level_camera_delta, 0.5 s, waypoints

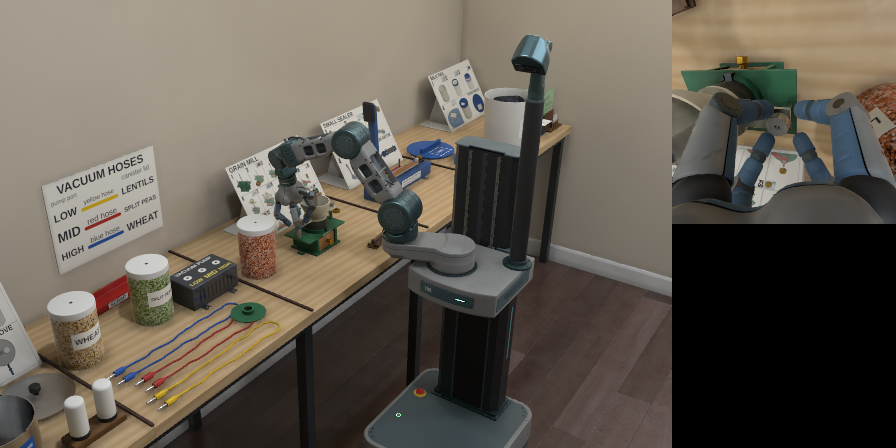R -149 1141 2305, 14 98 17, -98 16 -8, 40, tips 0 -29 158, 29 0 157, 0 29 157, -30 0 157. Base. Camera 1280, -1 45 89, 100 1 0

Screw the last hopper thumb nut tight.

R503499498500460500490t500503499i492500500m500494500r500500500
